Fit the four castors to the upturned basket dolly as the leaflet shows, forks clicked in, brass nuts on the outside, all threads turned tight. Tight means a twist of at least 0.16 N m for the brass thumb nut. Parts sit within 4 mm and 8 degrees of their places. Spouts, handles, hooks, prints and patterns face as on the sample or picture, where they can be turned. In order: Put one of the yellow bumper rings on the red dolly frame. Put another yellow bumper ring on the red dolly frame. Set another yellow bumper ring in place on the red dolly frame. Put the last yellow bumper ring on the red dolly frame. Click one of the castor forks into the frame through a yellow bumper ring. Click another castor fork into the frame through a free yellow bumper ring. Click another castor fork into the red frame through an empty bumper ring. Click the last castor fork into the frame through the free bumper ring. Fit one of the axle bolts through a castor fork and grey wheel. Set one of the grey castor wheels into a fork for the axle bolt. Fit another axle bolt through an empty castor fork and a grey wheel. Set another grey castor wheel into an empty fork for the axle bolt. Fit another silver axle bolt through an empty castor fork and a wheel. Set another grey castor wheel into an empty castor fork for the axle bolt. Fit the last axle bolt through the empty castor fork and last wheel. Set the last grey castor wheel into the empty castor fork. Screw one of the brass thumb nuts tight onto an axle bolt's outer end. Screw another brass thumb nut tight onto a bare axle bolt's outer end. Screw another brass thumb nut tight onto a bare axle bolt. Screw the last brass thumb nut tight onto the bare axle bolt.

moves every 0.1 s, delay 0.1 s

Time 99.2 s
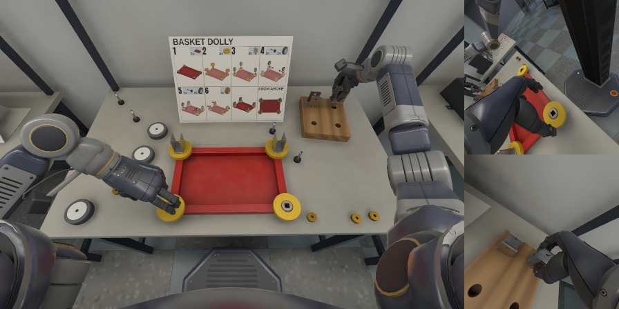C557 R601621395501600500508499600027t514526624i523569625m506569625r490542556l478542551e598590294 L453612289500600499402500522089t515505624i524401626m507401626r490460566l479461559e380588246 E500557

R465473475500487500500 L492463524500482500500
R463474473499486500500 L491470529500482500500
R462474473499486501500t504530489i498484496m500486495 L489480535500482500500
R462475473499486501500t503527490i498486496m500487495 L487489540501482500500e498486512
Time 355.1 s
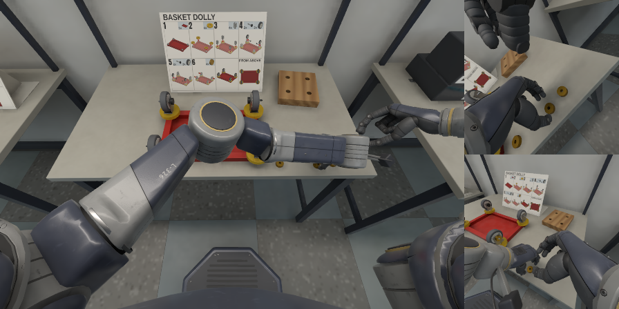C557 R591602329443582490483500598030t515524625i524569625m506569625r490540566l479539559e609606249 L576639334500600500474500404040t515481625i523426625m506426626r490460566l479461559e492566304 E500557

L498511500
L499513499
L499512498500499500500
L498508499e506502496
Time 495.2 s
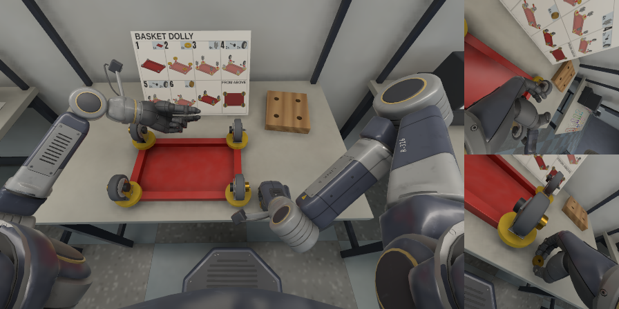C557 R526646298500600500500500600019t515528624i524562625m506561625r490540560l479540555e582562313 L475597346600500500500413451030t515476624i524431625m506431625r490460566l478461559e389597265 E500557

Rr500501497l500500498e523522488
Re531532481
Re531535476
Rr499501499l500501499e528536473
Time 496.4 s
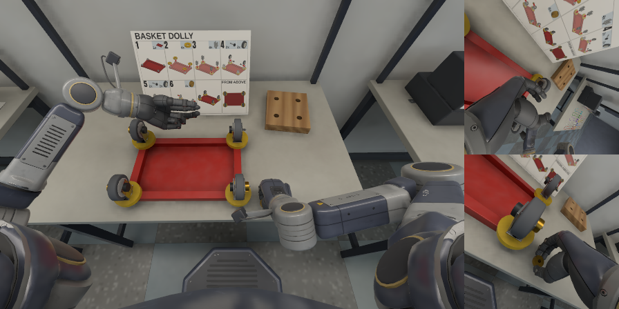C557 R526642299500600500500500600019t515528624i524562625m506561625r490543556l478542551e603592288 L475590346600500500500410457031t515476624i524430625m506430625r490460566l478461559e388593268 E500557

R501472505497503507500 L509462506483500500500
R502470508495505510500 L518470511482500499500e506465536
R502471511493507513500 L525483517482500499500
R503472513492508515500 L526502519482500500500
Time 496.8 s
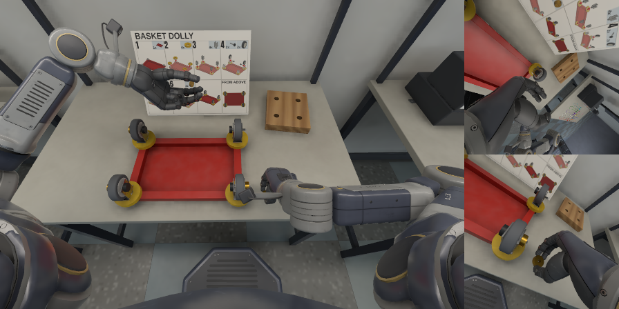C557 R526632301490599495504505600019t514528624i524562625m506561625r490543556l478542551e608590284 L479577349600500500500402478031t515476624i524430625m506430625r490460566l478461559e388579281 E500557

R502472513492508516500e516499476 L522520515482500500500
R502472513493507516500e512499479 L515535510482499500500
R501472512493507516500e508502482 L507545504482499499500
R501474513492507516500 L501551500483500499500
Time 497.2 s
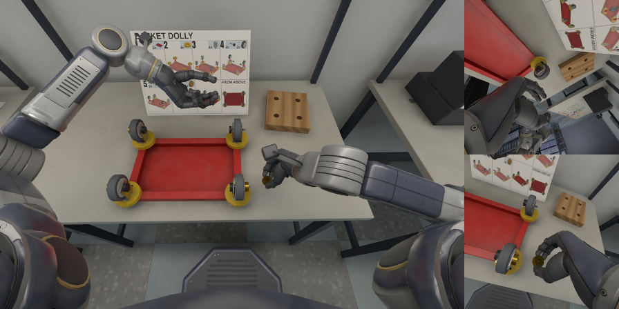C557 R526618307464592486513520597019t514528624i524562625m506561625r490543556l478542551e614589274 L488587356600500501500400509031t515476624i524430625m506430625r490460566l478461559e396576293 E500557

R501478517492508516500 L499554498482500500500
R501485521492508515500 L500554499482500500500e515517505
R501492524492508515500 L501553499483500500500e516515505
R500497527493507516500 L502548499485499501500e517514506
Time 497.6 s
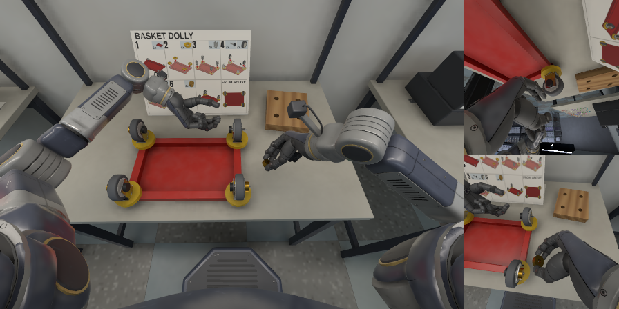C557 R526609315442579481518536592019t514528624i524562625m506561625r490543556l478542551e615592269 L488610357600499501499407536031t515476624i524430625m506430625r490460566l478461559e402585295 E500557

R500500529493507516500 L504541499489499501500e517513506
R500502530492508515500 L504529498493500500500e514509506
R500502530492508515500 L504518498496500500500
R500502530493508516500 L502508499
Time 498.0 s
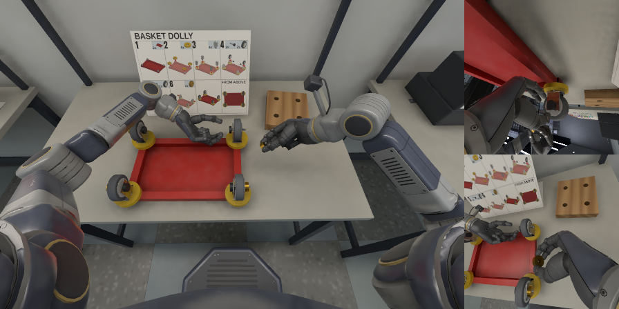C557 R525609328423560480518551584019t514528624i524562625m506561625r490543556l478542551e612598266 L490626356600499501499413550031t515476624i524430625m506430625r490460566l478461559e408591297 E500557

R500502529493508516500 L501502499
R499505528493508515500
R499509526492508515500e489511502
R499515523492508515500
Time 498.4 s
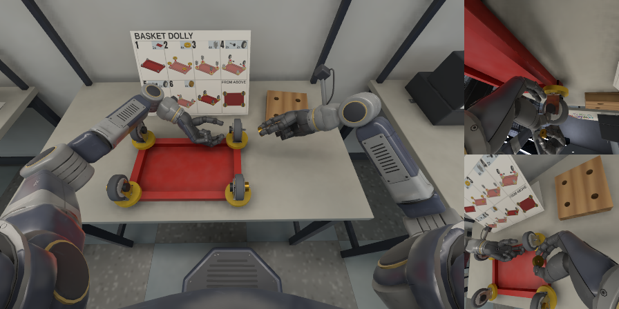C557 R524610342409538484513564576019t514528624i524562625m506561625r490543556l478542551e606604267 L491628356600500502499414550031t515476624i524430625m506430625r490460566l478461559e409591297 E500557

R500520521493508515500
R499523519493507515500
R499525517493507515500
R498525515494507513500
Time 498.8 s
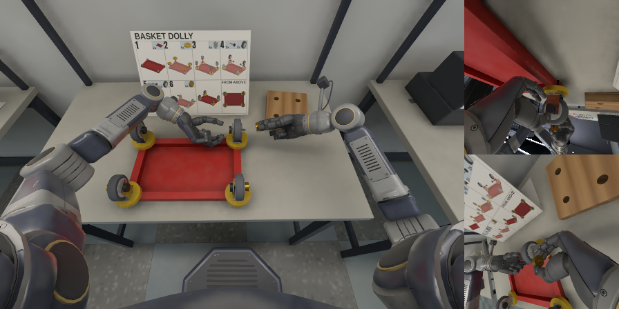C557 R524618352401514491505574567019t514528624i524562625m506561625r490543556l478542551e600611266 L490628356600500502499414550031t515476624i524430625m506430625r490460566l478461559e409591297 E500557

R496523511495505509500
R495517507497503506500
R496511503498502503500
R497506500
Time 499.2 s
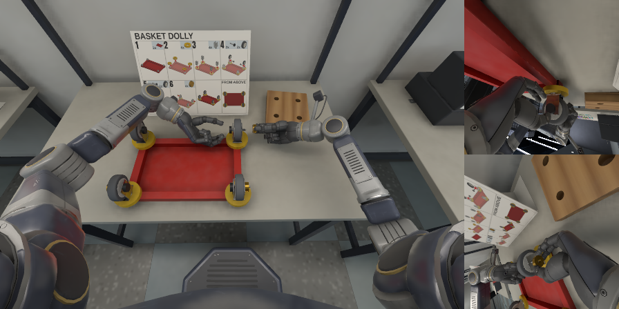C557 R522627357400500497499579561019t514528624i524562625m506561625r490543556l478542551e593617265 L490628356600500502499414550031t515476624i524430625m506430625r490460566l478461559e409591297 E500557

R499502499500501500500
hold
hold
hold
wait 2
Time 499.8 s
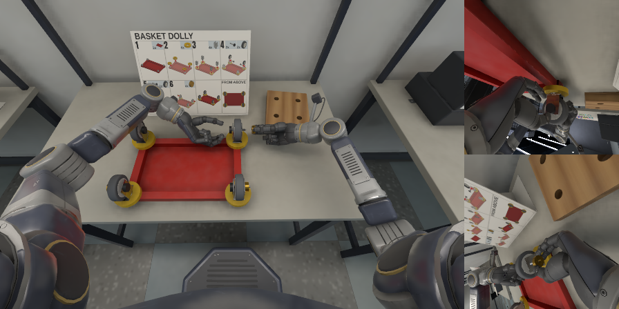C557 R522628357400500498499579561019t514528624i524562625m506561625r490543556l478542551e592617264 L491628356600500502499414550031t515476624i524430625m506430625r490460566l478461559e409591297 E500557

hold
R497500499e503497503 L502499499
R494500499500500499500e502497504 L505499499
R493500499e500499504 L510499499
R493499499 L513499499
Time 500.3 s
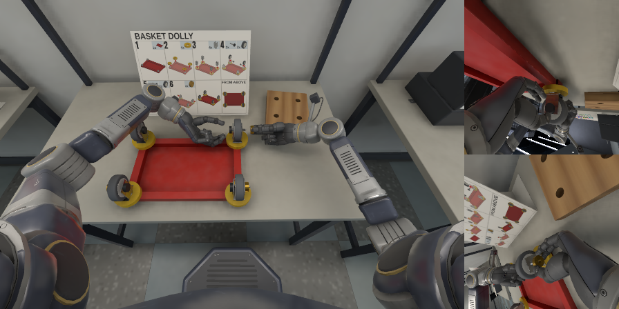C557 R520628357400501499500579561019t514528624i524562625m506561625r490543556l478542551e593617265 L492628356600500502499414550031t515476624i524430625m506430625r490460566l478461559e410591297 E500557

R495499499 L513499499
L510499499
L507499499
L505499499
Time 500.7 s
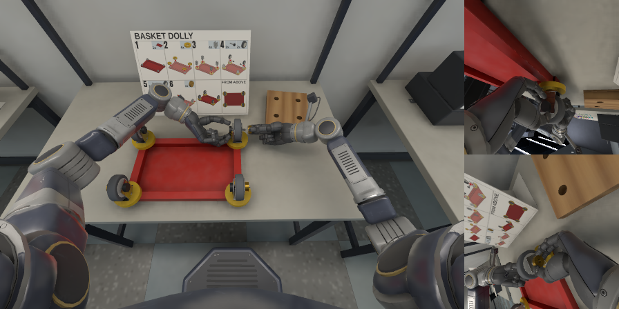C557 R518628357400501499500579561019t514528624i524562625m506561625r490543556l478542551e593617266 L497628356600500502499414550031t515476624i524430625m506430625r490460566l478461559e412592299 E500557

hold
hold
Lt500496500i500503500m500504500
Lt500495500i500504500
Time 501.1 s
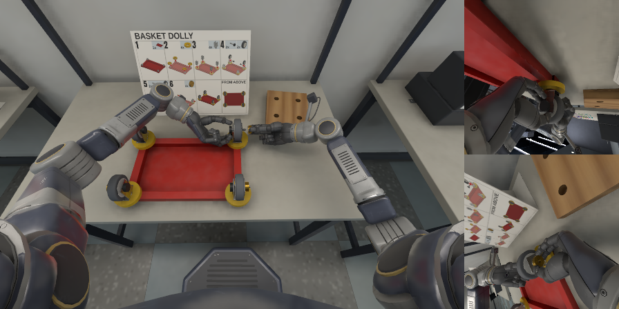C557 R518628357400501498500579561019t514528624i524562625m506561625r490543556l478542551e593617266 L498627356600500502499414550031t515476624i524430625m506430625r490460566l478461559e413592299 E500557

Lm500504500
Lt500496500i500504500m500504500
Ri498490497m500492497 Lt500496500i500504500m500504500
Lt500501500i500504500m500504500
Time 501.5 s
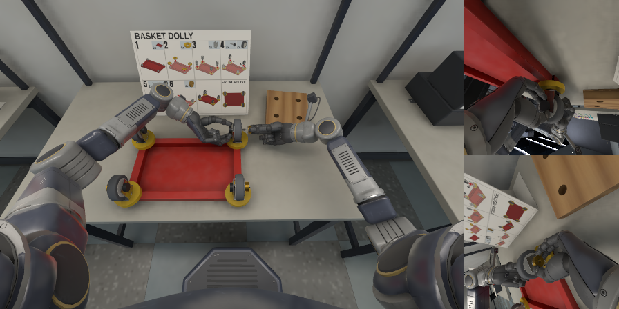C557 R518628357400501498500579561019t514528624i524562625m506561625r490543556l478542551e593617266 L498627356600500502499414550022t515472624i524434625m506435625r490460566l478461559e413592299 E500557

Li499505500m500499500
Lt500493498i499502499m500502499r500500499
Lt501485496i499504498m500505498r500500497l501500498
hold
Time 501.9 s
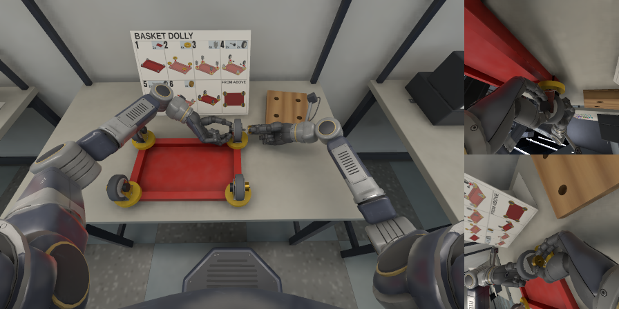C557 R518628357400501498500579561019t514528624i524562625m506562625r490543556l478542551e593617266 L498628356600500502499414550021t515472624i524436625m506436625r490460566l478461559e413592299 E500557

Lt501488497i499505499r500500497l501499497
Lr500500497
Lm500506498l500500498
Lt501488497r500500497l500500498
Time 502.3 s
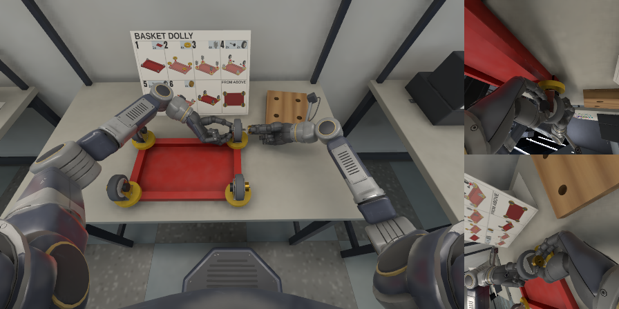C557 R518628357400501498500579561019t514528624i524562625m506562625r490543556l478542551e593617266 L498627356600500502499414550019t515470624i524436625m506437625r490460562l479460556e413592299 E500557

Lr500500497l500500498
Lt501487496i499506498l500499498
Lr500499497l500499498
Lt501486496l500499498
Lm499507497l500499498
Lr499499499
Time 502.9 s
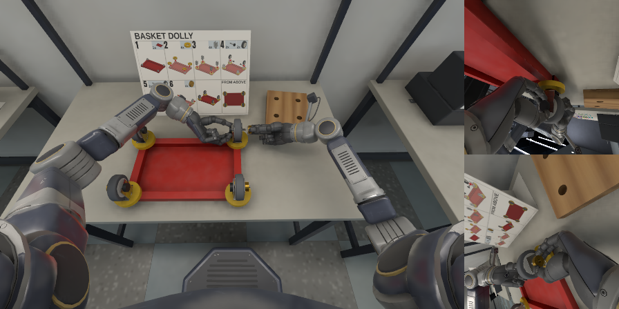C557 R518628357400501498500579561019t514528624i524562625m506562625r490543556l478542551e593617266 L498627356600500502499414550019t515470624i524436625m507437625r491459557l479459553e413592299 E500557

Li499507498
Lt502485496r499499499l500500499
Lr500498499
hold
Lt501484495m500507497
hold
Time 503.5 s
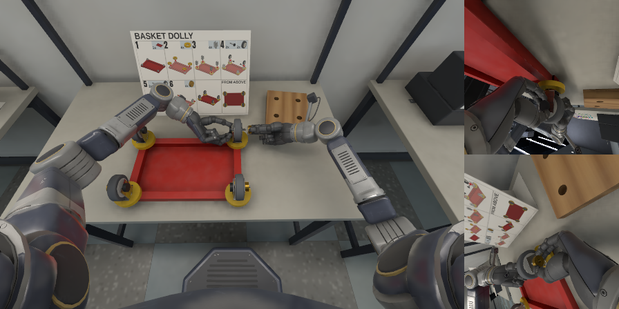C557 R518628357400501498500579561019t514528624i524562625m506562625r490543556l478542551e593617266 L498627356600500502499414550019t515470624i524436625m506437625r490457556l478458551e413592299 E500557

hold
hold
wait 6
R499500500
R498500500500499499500
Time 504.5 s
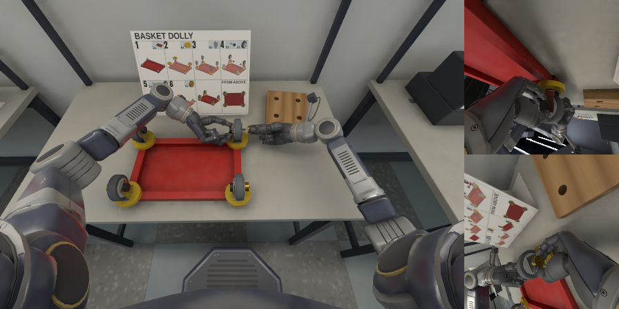C557 R518628357400501498500579561019t514528624i524562625m506562625r490543556l478542551e593617266 L498627356600500502499414550018t515470624i524436625m506437625r490457556l478458551e413592299 E500557

R496499499
R495499499500499500500
R493500499500499500500
R494500499500499500500t502517495i498489496
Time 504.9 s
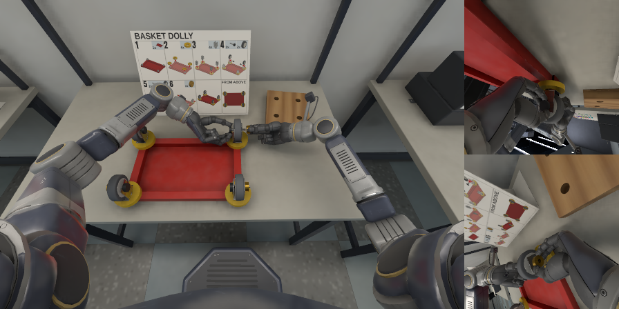C557 R517628357400502497500579561019t514528624i524562625m506562625r490543556l478542551e592616267 L498627356600500502499414550018t515470624i524436625m506437625r490457556l478458551e413592299 E500557

R494499499
R495499499
R496499499
hold
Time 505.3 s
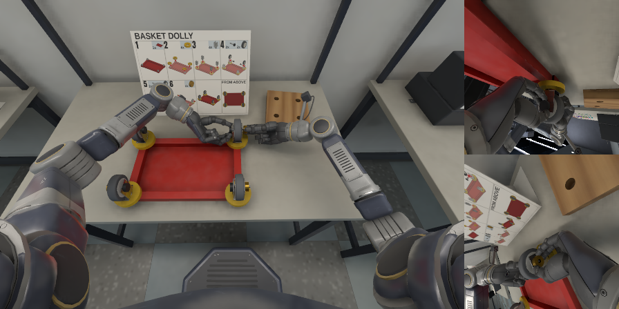C557 R514628357400502496499579561019t514528624i524562625m506561625r490543556l478542551e592616268 L498627356600500502499414550018t515470624i524436625m506437625r490457556l478458551e413592299 E500557

R499499499
hold
hold
hold
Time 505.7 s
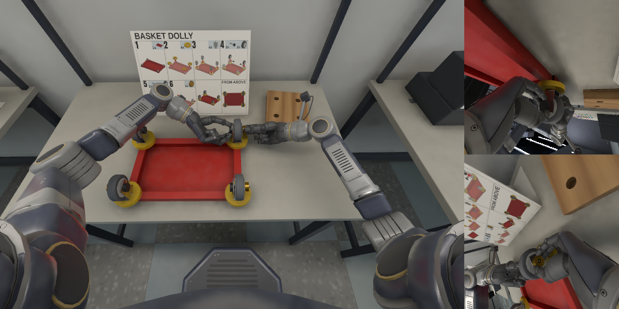C557 R514628357400502496499579561019t514528624i524562625m506561625r490543556l478542551e592616268 L498627356600500502499414550018t515470624i524436625m506437625r490457556l478458551e413592299 E500557

hold
R498499498
hold
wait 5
R499499499491500500500 L501499499507501500500
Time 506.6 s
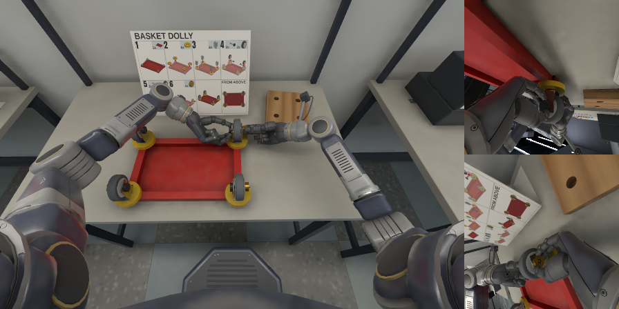C557 R514628357400502496499579561019t514528624i524562625m506561625r490543556l478542551e592617268 L498627356600500502499414550018t515470624i524436625m506437625r490457556l478458551e412592299 E500557

R499499499480500499500 L501499499515501501500
R499499499469500499500e509476532 L501500499522500501500
R498499499461501499500 L500500499527500500500
R498499499457501498500t504518495 L500499499530500500500e485510480
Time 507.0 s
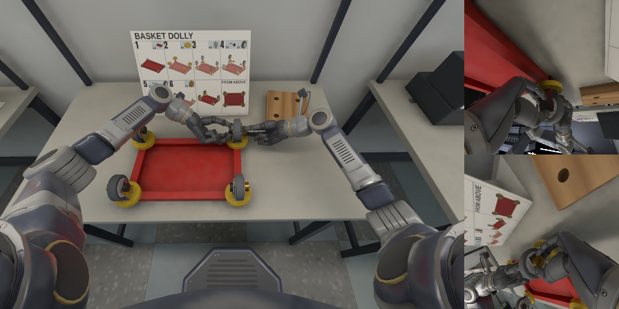C557 R514628357400501496500593537019t513527624i524561625m506561625r490543556l478542551e594611275 L498628356600501501500405532018t515470624i524436625m506437625r490457556l478458551e409593296 E500557

R499499499456500498500 L501499499530500500500
R499499500457500499500 L501499499530500500500
R499498499459501499500e481476536 L501499499529500500500
R499498499465501498500 L501499499524500500500
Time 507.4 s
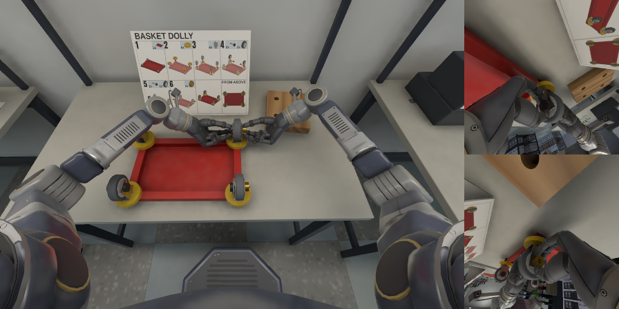C557 R514628357400501496502597474019t513527624i524561625m506561625r490543556l478542551e591600291 L498628356600500501500401488018t515470624i524436625m506437625r490457556l478458551e404599286 E500557

R499498499474500499500t505518495 L501499499516499500500t501489497i499506498m500506498e498507489
R499498499486500500500 L501499499500499500500t500496499i500502499m500502499
L501499499484500500500t500501500i500499500m500499500
L501499499470500500500t500502500i500498500m500498500
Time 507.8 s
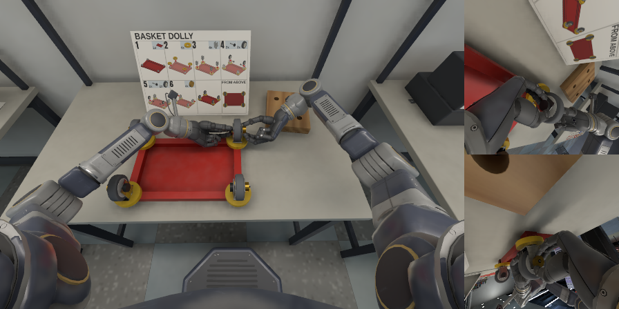C557 R514628357400502496504580440019t514528624i524562625m506561625r490543556l478542551e585595300 L498628356600500501501406467019t516470624i524435625m506437625r490457556l478458551e402602281 E500557

R500499500 L501500499460500499500t500503500i500497500m500498500
L500500500456500499500i500498500e518479535
R501499500 L500499500457500500500m500499500
R502499500 L500499500457500500500
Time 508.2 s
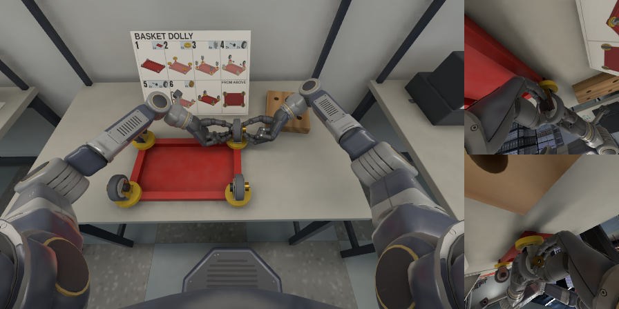C557 R513628357400502496504579439019t515527624i524562625m506561625r490543556l478542551e584594300 L498628356600500501500401512024t515473624i524433625m506434625r490457556l478458551e407595293 E500557

R502499500 L500499499459500499500t500496500i500503500m500503500r500503510l501503509
R502499500 L500499499467500499500i500504500m500504500
L500499498477501499500r500502509
L500499498496501500500t500501500i500504500m500499500
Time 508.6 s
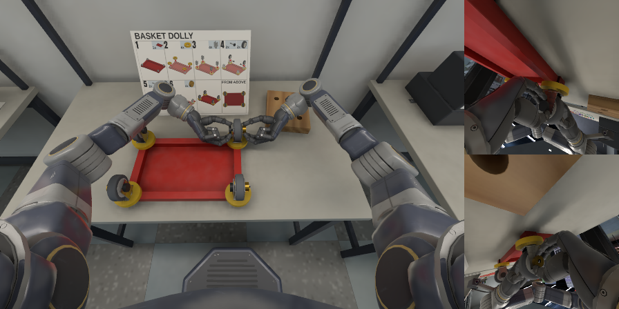C557 R514628357400502496504579439019t515527624i524562625m506561625r490543556l478542551e585594300 L498628356600500502499430571022t515472624i524435625m506435625r490460563l479461557e419591303 E500557

L500499499515500500500t500499500i499500500m500501500e486499494
L500499499530500500500t501493498i499502499m500504498r500500499l500499499
L500499499539500501500t501486496i499505498m500507497r500500497l501500497
L500500499543500501500m500506498e471510474
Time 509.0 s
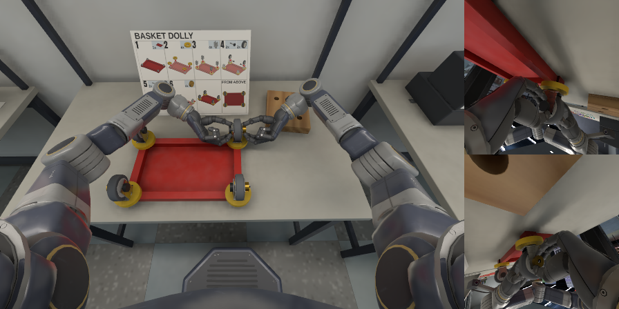C557 R514628357400502496504579439019t515528624i524562625m506561625r490543556l478542551e585594300 L498627356600500501499420560021t515472624i524435625m506436625r490460566l479461559e416591301 E500557

L500500499543500500500t500489497i499507498r500500497l501500497
L500499499543500500500r500500497l501500497e480516470
L500499500541499500500t499488497
L500499500534499500500r500500497l500500498
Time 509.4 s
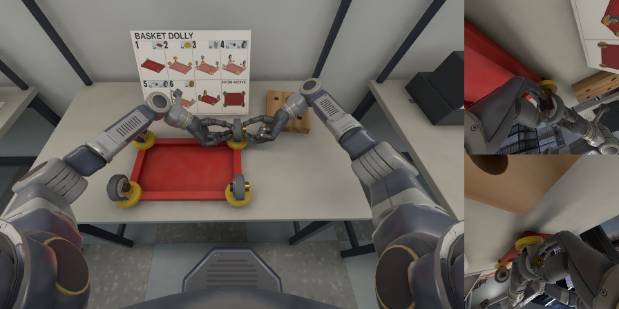C557 R514628357400502496504579439019t515528624i524562625m506561625r490543556l478542551e585594300 L498628356600500500500400500019t516470624i524436625m506437625r490460562l479461556e405596289 E500557

L500498500525499500500
L500498499514500500500t499487497r500499497l500499498
L500499499t499487496
Lm500506497r500499498l500499498
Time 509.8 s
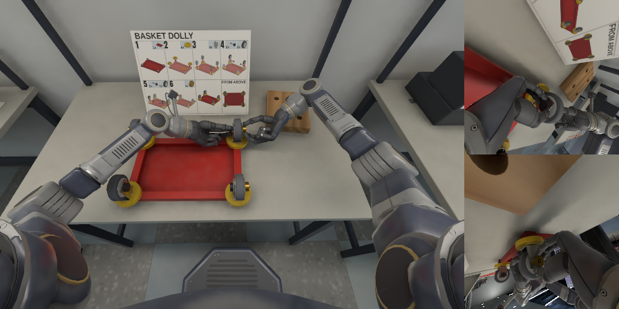C557 R514628357400502496504579439019t514528624i524562625m506561625r490543556l478542551e585594300 L498627356600500501500408462019t515470624i524436625m506437625r490460559l479461553e403603280 E500557

Lt500486495i499508498m500507497r499499498
Lt500485495l500499499
Lr499499499
Lr500498499l500499499
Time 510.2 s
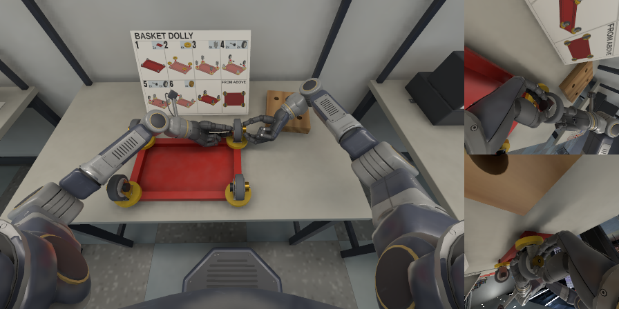C557 R514628357400502496504579439019t514528624i524562625m506561625r490543556l478542551e585594300 L498627356600500501500408462018t515470624i524436625m506437625r490458557l479459551e403603280 E500557

hold
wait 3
L500499500
hold
hold
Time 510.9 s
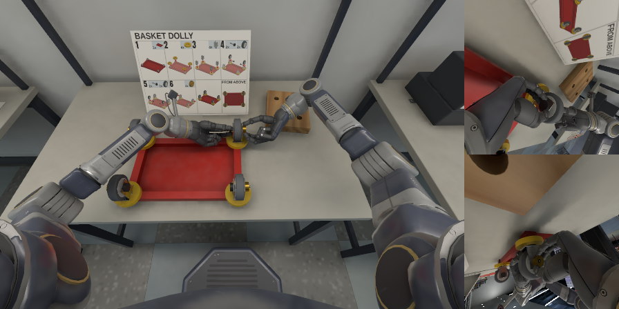C557 R514628357400502496504579439019t514528624i524562625m506561626r490543556l478542551e585594300 L498627357600500501500408462018t515470624i524436625m506437625r490457556l478459551e403603280 E500557

hold
R499499499500501501500
R498498498502503501500t502513497i499492498m500494498 L500500499499499500500
R498498498511502501500t501505499i499497499m500498499 L500500499491500500500e499491510
R499499499523500501500t500499500i500501500m500501500 L500500499481500500500
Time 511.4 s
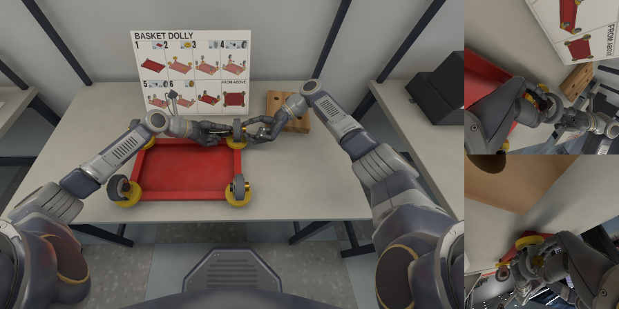C557 R514628357400501498502580440019t514528624i524562625m506561626r490543556l478542551e586595299 L498628357600500501501407462018t515470624i524436625m506437625r490457556l478459551e403603280 E500557

R499500499536500501500t499498500i500502500m500502500 L501500499470500500500
R499500499546500501500t499497500i500503500m500503500e520522464 L501500499461500499500
R499499499550500501500t499497500m500504500 L501500499458500499500
R499499499551500501500 L500500499457501500500e524482532
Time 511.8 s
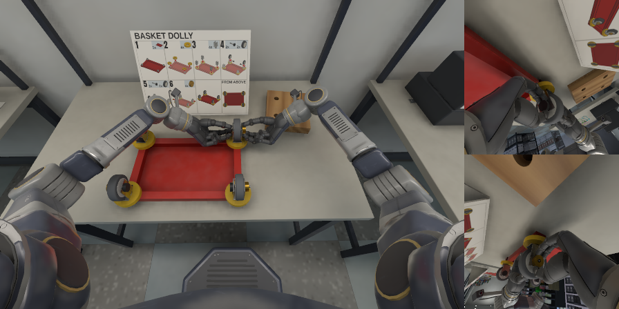C557 R513628357400500498500599486024t515525624i524564625m506563625r490543556l478542551e593603287 L498628357600500502500400504018t513470624i524437625m506436625r490457556l478459551e405596290 E500557

R499499499552500501500t499500500i500502500 L500500499457501500500
R499498499550500500500t501506500i500498500m500498500r500497510l501497509e485532455 L500500499459500499500t503484495
R499499499541500500500t501505499i500498499m500498499l501497508 L500500498467500499500
R499499499528500500500t501510498i499495499m500496498r500499506l501498505 L499500498478500499500
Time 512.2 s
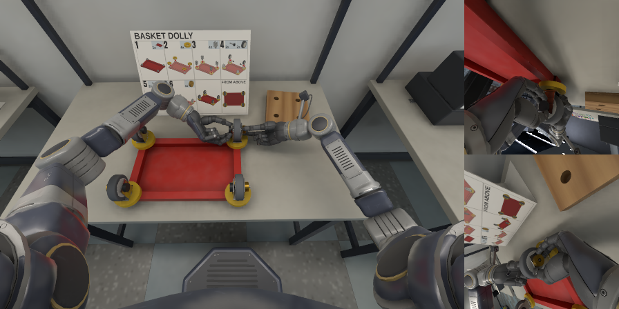C557 R513628357400500498499581559027t514525624i524566625m506566625r490542558l478541553e591617267 L498628357600500502499423563018t513470624i524437625m506437625r490457556l478459551e417590302 E500557

R499500499505500500500t501514496i499493498m500493497r500501498l500501498 L499499499496500500500
R499499498482500500500t501515496i499492498m500493498r500500497l501500497e513488516 L500499499515500500500t504485496
R499500498464500500500i499492498r500500497l501500497 L500500499530500500500e473502485
R499500499454500500500t503514496i499492498m500493498r500500497l501501498 L499500499539500501500
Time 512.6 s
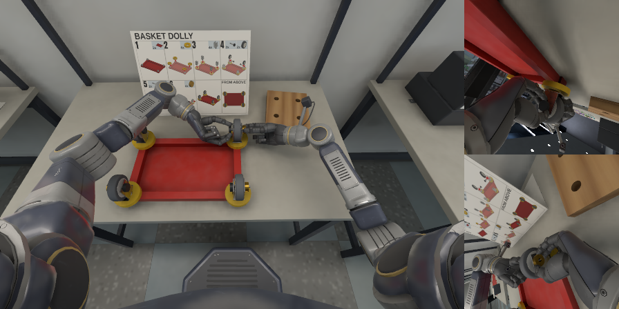C557 R513628357400501499499574568020t514529624i524564625m506564624r490541562l479540556e590619264 L498627357600500501499429570018t514470624i524436625m506437625r490457556l478459551e419590303 E500557

R499500499449500499500l500500498 L500500499543500501500
R500500499448500499500t503515496r500501497l500500498e501465550 L500500499543500500500
R500499500448500499500l500500498 L500499500543500500500e480516470
R500499500450500499500 L500499500541499501500
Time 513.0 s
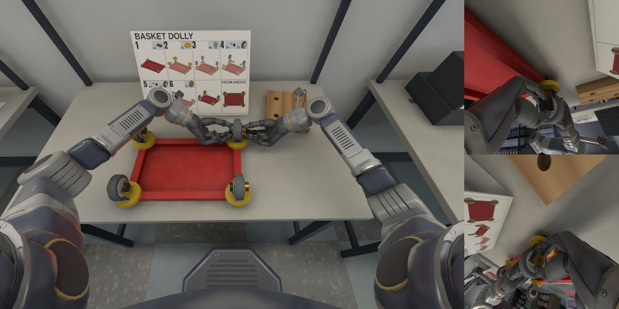C557 R513628357400500499500600501019t514529624i524563625m506563625r490541559l479540554e594605284 L498628357600500501500401516019t516471624i524437625m506438624r490457556l478459551e407595292 E500557

R500499499460500500500r500501498l500501499 L500499500534499501500t499484495m500505498
R500499499473500500500t502512497i499495499m500495498 L500498499523500500500
R500499499495500500500t501504499i500498499m500498499r499500500 L500498499504500500500
R500499499518500500500t500499500i500501500m500501500r500499501l500499501 L500499499485500500500e501489514
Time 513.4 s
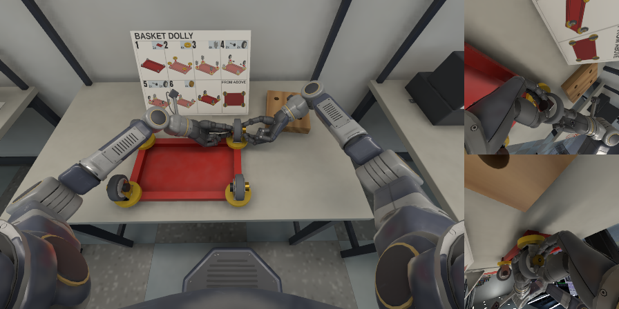C557 R513628357400500499501583444019t514529624i524564625m506563625r490542557l479541552e587596298 L498628356600500501501406466018t515470624i524436625m506437625r490457556l478459551e403602281 E500557

R500500498536500501500t500498500i500502500m500502500e520515474 L500500499470500499500
R500500499547500501500t499498500i500502500m500502500 L500500499461500499500
R500500499551500500500 L500500499458500500500
R499499499552500500500m500501500e505531456 L500500499457500500500e524483532
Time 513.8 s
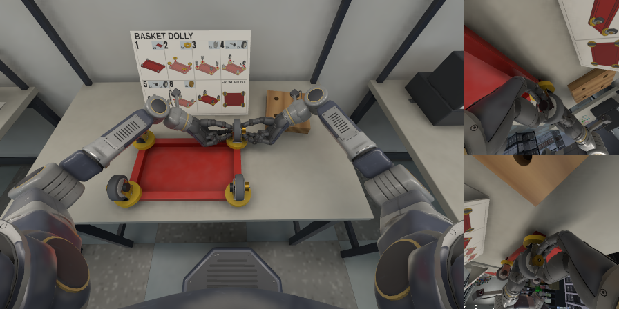C557 R513628357400500499500599486024t515526624i524566625m506565625r490541558l478540553e593603287 L498628357600500501500400504018t513470624i524437625m506436625r490457556l478459551e405596290 E500557

R499499499551500501500 L500500499457500499500t503485496m500507498
R500499499549500501500t501500500i500498500m500498500r500499508l501499507 L500500499459500499500
R500499499541500500500t501504500i499500500m500499500e482526464 L500500498467500499500
R499499499528500500500t502511498i499497500m500496499r500500504l500500503 L500500498477500500500
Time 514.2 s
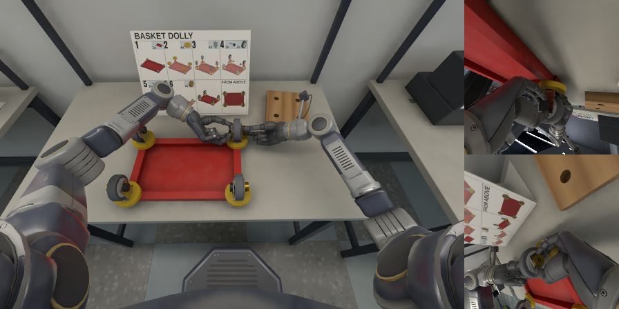C557 R513628357400500499499581559025t514526624i524566625m506566625r490540559l479539554e591617267 L498627357600500502499422563019t514470624i524437625m506436625r490457556l478459551e416590302 E500557

R499500499505500500500t502516496i499494499m500494498r500501498l500501498 L500500499496500500500
R499500499483500500500t501513497i499494499r500500497l501500497 L500500499515500500500e487499494
R499500499465500500500t501512496i499494498r500500497l501501497 L500500499530500500500
R499500499453500499500t502513496m500494497r500500497e519467545 L500500499539500501500
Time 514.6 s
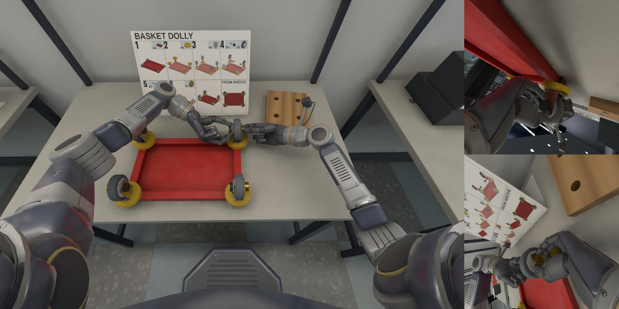C557 R513628357400500499499573568020t515530624i524565625m506564625r491540562l479539556e590619264 L498628357600500502499429570019t515470624i524437625m506437625r490457556l478459551e419590304 E500557

R499500499448500499500l500501498 L500500499543500501500
R500500499448500499500t502516496i499493499m499492498r499500497l500500498 L500500500543500501500e475513472
R500500499449500499500l500500498 L500499500543500500500
R500500500450500499500e482471543 L500499500541500500500e486518470
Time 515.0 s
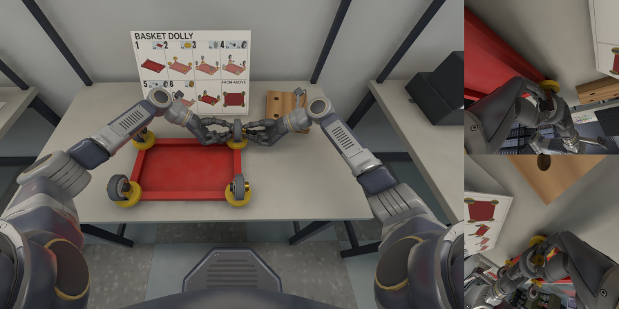C557 R513628357400500499500600501020t514529624i523564625m506563624r490540559l479540554e594605284 L498628357600500501500401516019t515471624i524437625m506437625r490457556l478459551e406594293 E500557

R499499499459500500500m500494497r500501498l500501498 L500499499534500500500
R499499499472500500500t502512497i500496499m500495498r500501499l500501499 L500498499524499500500
R499499498495500501500t501504499i500498499m500498499l501500500 L500499499504499500500
R499499498518500501500t500499500i500501500m499500500r500499501l500499501 L500499499485500500500
